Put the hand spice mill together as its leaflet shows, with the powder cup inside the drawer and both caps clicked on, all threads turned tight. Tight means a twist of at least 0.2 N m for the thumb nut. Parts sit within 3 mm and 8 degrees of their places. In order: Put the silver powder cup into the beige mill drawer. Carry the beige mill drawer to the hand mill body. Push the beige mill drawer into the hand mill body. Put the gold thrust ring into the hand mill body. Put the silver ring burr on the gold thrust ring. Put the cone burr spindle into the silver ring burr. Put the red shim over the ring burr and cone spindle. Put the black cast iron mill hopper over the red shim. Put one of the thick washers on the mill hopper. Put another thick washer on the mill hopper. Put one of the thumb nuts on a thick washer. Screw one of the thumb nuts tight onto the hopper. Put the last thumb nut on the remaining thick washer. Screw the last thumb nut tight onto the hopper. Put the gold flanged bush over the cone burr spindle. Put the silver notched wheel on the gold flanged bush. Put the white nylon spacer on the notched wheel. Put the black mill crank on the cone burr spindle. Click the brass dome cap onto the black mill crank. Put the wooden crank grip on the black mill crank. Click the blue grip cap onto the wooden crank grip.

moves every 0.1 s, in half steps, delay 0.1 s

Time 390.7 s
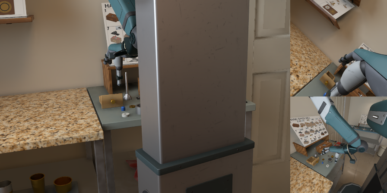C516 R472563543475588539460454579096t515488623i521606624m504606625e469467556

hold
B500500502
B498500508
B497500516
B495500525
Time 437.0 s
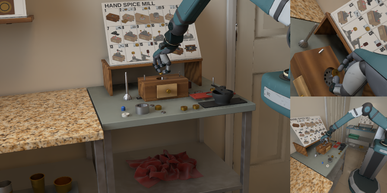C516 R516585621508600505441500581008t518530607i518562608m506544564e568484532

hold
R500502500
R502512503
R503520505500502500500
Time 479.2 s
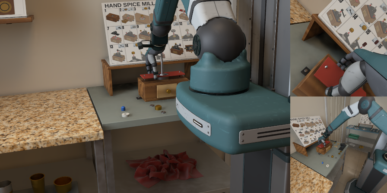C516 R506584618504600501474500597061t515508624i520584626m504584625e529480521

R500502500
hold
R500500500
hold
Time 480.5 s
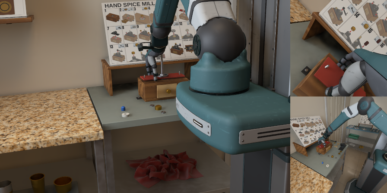C516 R506586618504600501474500597062t515508625i521584626m504585626e529481522

Rt500496500i500504500m500504500
Rt500496500i500505500m500505500
Ri500504500
hold
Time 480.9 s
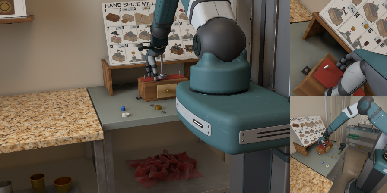C516 R506586618504600501474500597070t515504625i521588626m504589626e529481522

hold
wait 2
R499486481t500488500i500515499m500513500
R497474461t500487499i500516498m500514500
R500472434i500509499
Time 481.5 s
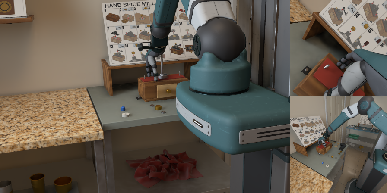C516 R506585617504600501474500597079t515499625i521594626m504593626e529479521

R505484413498500501500i500502499
R507498405
R507512402498500501500
R507520402500502503500i500501500
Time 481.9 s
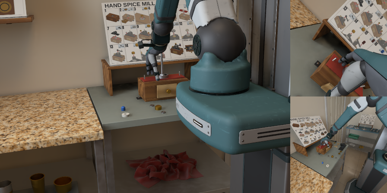C516 R507582598503600501474499596096t515490624i521604624m504604626e531466509

R508524404498502504500
R508522411
R507518419
R504514439
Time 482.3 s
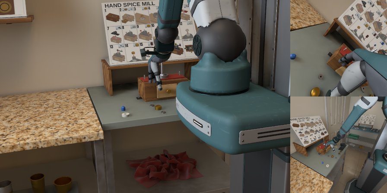C516 R508587579501600501475499597096t515490624i521605625m504604626e531461502

R502510457
R501506470498500501500
R501506477
R501504484
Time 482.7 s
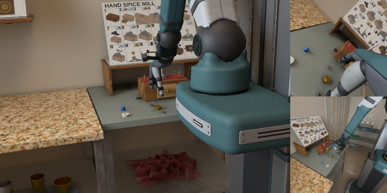C516 R509588570500600501474499597096t515490624i521604625m504604626e531460500

hold
hold
hold
B497500500
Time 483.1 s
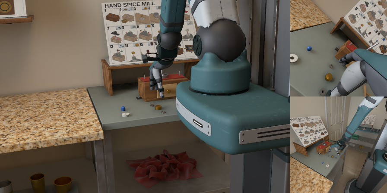C516 R509589568500600500474500597096t515490624i521604625m504604626e531460500

B489500500
B476500500
B463500501
B452500501
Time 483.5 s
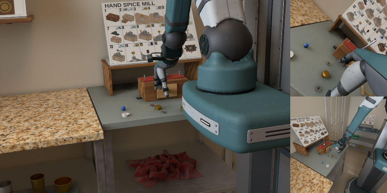C516 R515589570500600500474500597096t515490624i521604625m504604626e536460501

B444500501
B438500501
B434500501
B434500501
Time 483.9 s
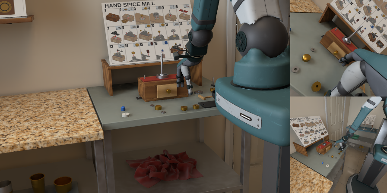C516 R542589577500600500474500597096t515490624i521604625m504604626e564460508

B437500501
B443500501
B450500501
B460500501
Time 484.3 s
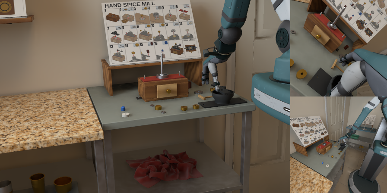C516 R566589583500600500474500597096t515490624i521604625m504604626e588460514

B472500501
B486500500
R497500500
hold
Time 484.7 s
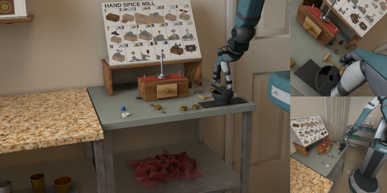C516 R573589585500600500474500596096t515490624i521604625m504604626e595460516

hold
hold
hold
hold
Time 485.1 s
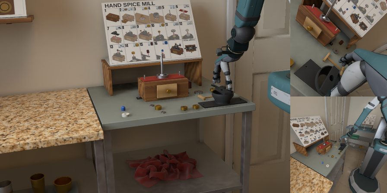C516 R573589585500600500474500596096t515490624i521604625m504604626e595460516

R500522500
R501542502
R501544502
R500530500
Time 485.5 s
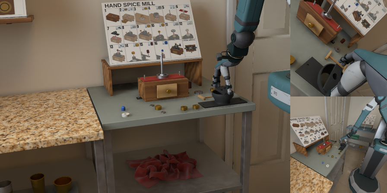C516 R573595585500600500474500596096t515490624i521604625m504604626e594463521

R500516497500500500500
hold
hold
hold
R500500500t500507501i500493501m500496500
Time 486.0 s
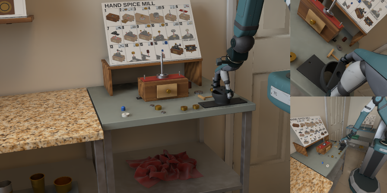C516 R573597585500600500474500596096t515490624i521604625m504604626e593465523

hold
Rt500506500i500494500m500496499
Rt500504500i500496500m500496500
Rt500504500i500496500m500495500
Rt500505500i501498500m500495500
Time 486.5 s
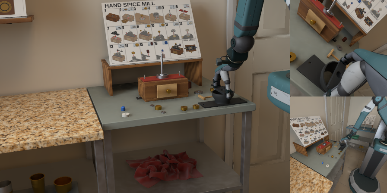C516 R573597585500600500474500596084t515498624i521596625m504598625e593465523

Rt500505500i501500500m500495500
Rt500499500m500495500
Rt500505501i500495501m500498500
Rt500517501i499487501m500495500
Rt501529499i499481501m500491500
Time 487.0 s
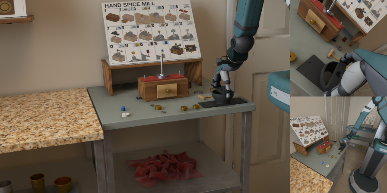C516 R573597585500600500474500596077t515502625i521594626m504594625e593465523

Rt501532497i499480500m500489499
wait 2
R496476515
R492450530
R487428551
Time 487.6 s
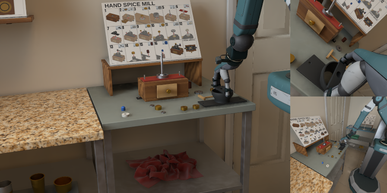C516 R572593588500600500474500596076t515502625i521593626m504594625e594463521

R484418565
R481414574
R480416575
R480418575
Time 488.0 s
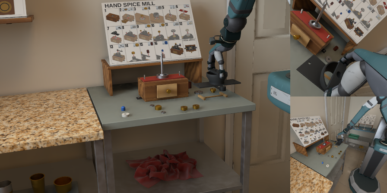C516 R568577603500600500474500597076t515503625i521593626m504594625e595460517

R481420574
R481420574
R481420574
R482422571
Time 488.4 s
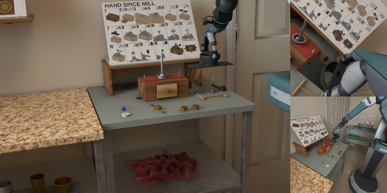C516 R564561619500600499474501597076t515503625i521593626m504594625e595462519

R483428566
R487442551
R491458536
R494470523
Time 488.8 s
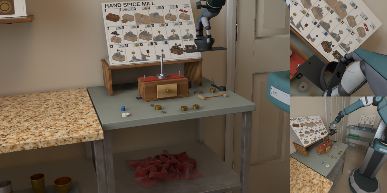C516 R561549630500600499474501597076t515503625i521593626m504594625e593465523

R495476518
R497486510
R500492503
hold
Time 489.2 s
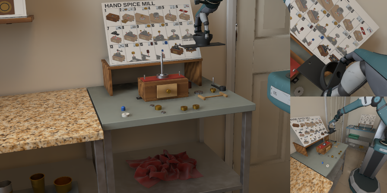C516 R560547633500600500474500597076t515503625i521593626m504594625e593466525

R502494499
hold
hold
B503500500
B514500500
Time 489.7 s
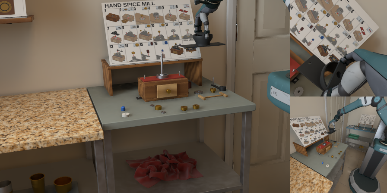C516 R560547633500600500474500597076t515503625i521593626m504594625e593466525

B529500500
B543500500
B553500500
B558500500
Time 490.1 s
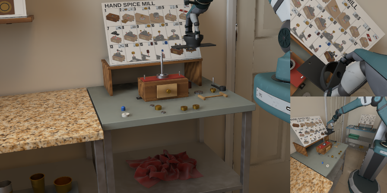C516 R547547629500600500474500596076t515503625i521593626m504594625e583466522

B560500500
B557500499
B549500499
Rt500530498m501490500 B538500500
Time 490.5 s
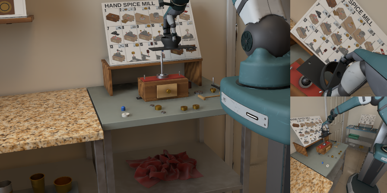C516 R521547622500600500474500597076t515503625i521593626m504594625e554466514

B523500500
B509500500
hold
hold
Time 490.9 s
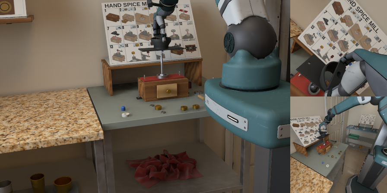C516 R515547621500600500474500597076t514502625i521593626m504594626e548466513

hold
hold
Rt503530498
hold
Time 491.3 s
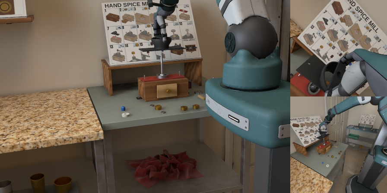C516 R516547621500600500474500597076t513502625i521593626m504594626e549466513

hold
R499522498
R502550499498502501500
R502572499500504503500
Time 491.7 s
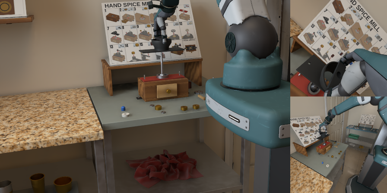C516 R516550621500600500474500597076t514502625i521593626m504594626e548466513

R500576500
R499564498501502502500
R500544497
R500528497
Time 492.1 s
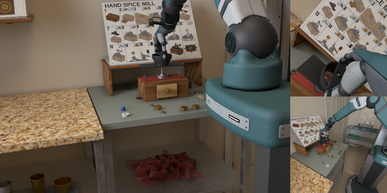C516 R515566621498600500476500597076t514502625i521593626m504594626e547472518

R500520497500502500500
R502512499
R500502500500500500500
hold
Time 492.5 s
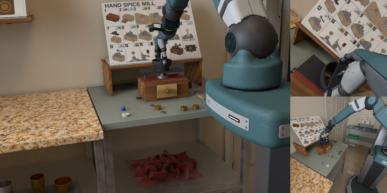C516 R516570621498600499477500597076t514502625i521593626m504594626e547473520

Rt503531497m500490499
hold
hold
R502494499
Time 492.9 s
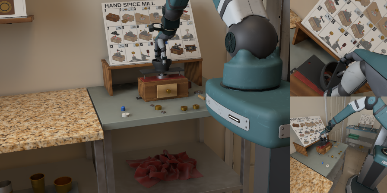C516 R515570621498600499476500597076t515502625i521593626m504594625e547473520

hold
R502494499
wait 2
R502500499502498499500
R502506499500496497500
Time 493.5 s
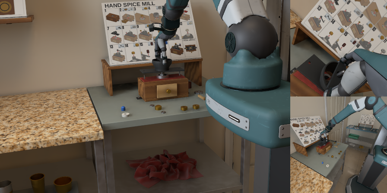C516 R516570621499600500476500597076t515503625i521593626m504594625e547473520

R502508499
R500504500
hold
R499498498
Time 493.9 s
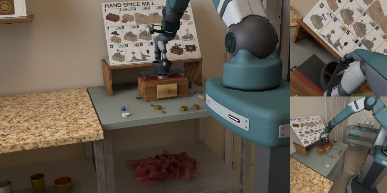C516 R516572621500600500475500597076t516503625i521593626m504594625e547474520

R499498498
R499498498
R500498497
R502498496
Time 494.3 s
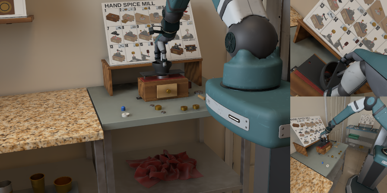C516 R515572620499600500475500597076t516503625i521593626m504594625e546474520

R503498498
R504498502t501530498
R502498503
R500498503
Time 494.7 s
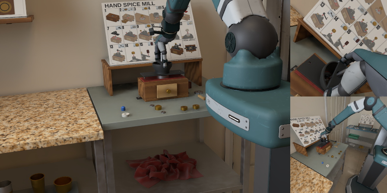C516 R516573621500600500475500597076t515503625i521593625m504594625e546474521

R497498500
R498498497
R501498494
R504498495
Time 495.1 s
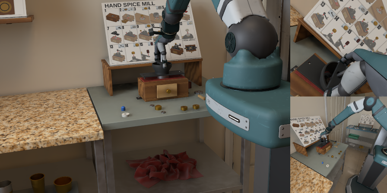C516 R515574620499600499475500597076t515502625i521593625m504594625e546475521

R504498499
R504498502
R502498503
R498498504
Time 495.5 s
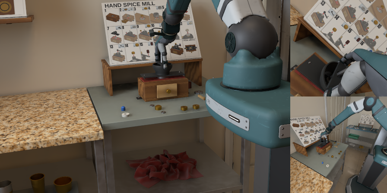C516 R516574621500600500475500597076t515502625i521593625m504594625e546475521

R497498500
R497496495
R501496494
R504498495
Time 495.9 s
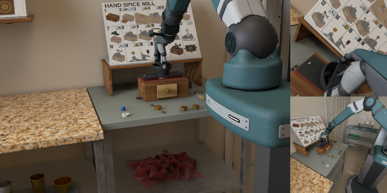C516 R515575620499600500475500597076t515502625i521593625m504594625e546475521

R503498498
R501500502
hold
hold
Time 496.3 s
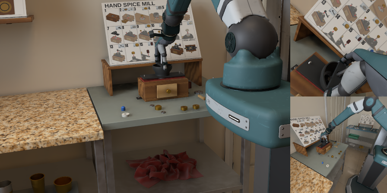C516 R516575620499600500475500597076t515502625i521593625m504594625e546475522

hold
R502498499
R502502499
hold
R499498498
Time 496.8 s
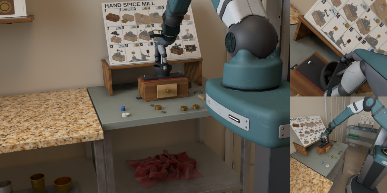C516 R516576620500600500475500597076t515502625i521593625m504594625e546476522

hold
hold
R502500499t501523499i500486501m500492500
Rt500508500i500495500m500497500
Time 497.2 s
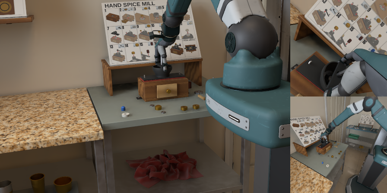C516 R516576620499600500475500597076t515502625i521593625m504594625e546476522

Rt500499500i500501500m500501500
R500498500t500497500i500503500m500503500
Rt500495500i500505500m500505500
Rt500490499i499507500m500510500
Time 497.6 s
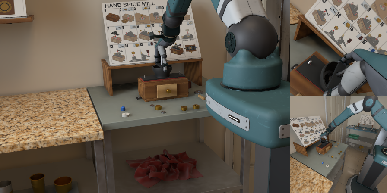C516 R516577620499600500475500597081t515500624i522596625m504595625e546476522

Ri499504500m500507500
Ri500503500m500503500
Rt500499500i500501500
hold
hold
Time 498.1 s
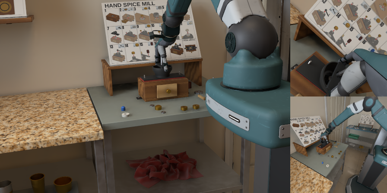C516 R516576620499600500475500597096t515490624i521603625m504603625e546476522

hold
R500476500
R497454495500498500500
R479458478500494500500
R463480458500492500500
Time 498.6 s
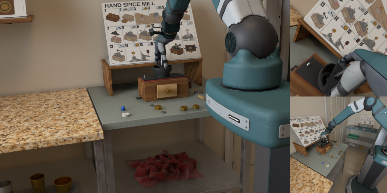C516 R515572620500600500474500597096t515490624i521603625m504603625e546474520

R459502455500492500500
R466514465500492500500
R481514479
hold
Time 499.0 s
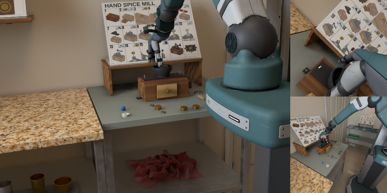C516 R508571612500600500468500595096t515490624i521603625m504603625e544470516

hold
hold
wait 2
R498500501
hold
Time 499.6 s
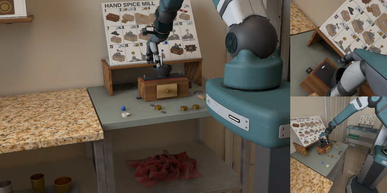C516 R507571611500600500468500595096t515490624i521603625m504603625e544470516

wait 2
R500500500m500499500
Ri498501500m500485499
Rt500499500i496502499m501457485
Rt500498500i495502499m502445461
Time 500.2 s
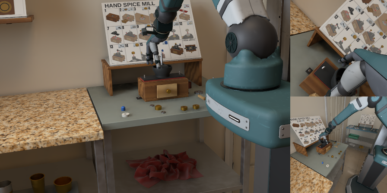C516 R507572611500600500468500595096t515490624i521603625m504599625e544470516

Rt500498499m502461454
Ri498502499m502484466
hold
Rm500499495
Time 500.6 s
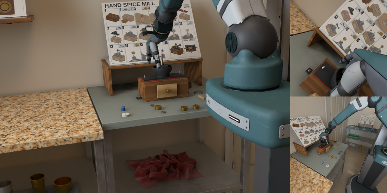C516 R507572611500600500468500595071t515488623i516605624m506544577e544470516

hold
hold
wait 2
R491508491502492496500t500514502i499491501
R482516481507484493500t501517499i500487501
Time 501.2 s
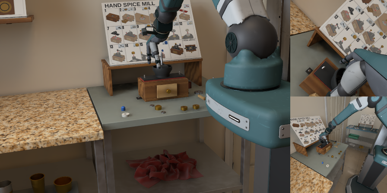C516 R507572611500600500468500595070t515489623i515604624m506544574e543470516

R475524471508478490500t500516496i500489500
R471526469509476489500t500512490i500494498
R470528467509474489500t501511485i500492488
R470528467511474488500t501511487i501489482
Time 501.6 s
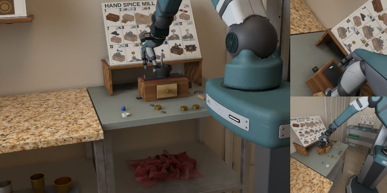C516 R503576607506600506455498589044t515508619i515590625m506544574e541470515

R468528469512474489500t501513492i501490485
R470528467512474489500i501491492
R469528466511474488500t500505499i501490498
R469528466511474488500t500501500i501495500
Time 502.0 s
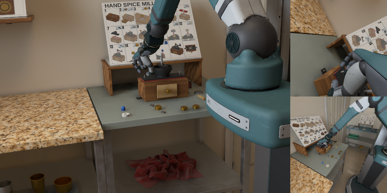C516 R496583600513598517436495577020t517523607i516574608m506544574e537470513

R469530466511474488500t500499500i501495500
R469530466512474489500
R469528466512474489500t500502500i500498500
R470528467512474489500t500501499i500498499
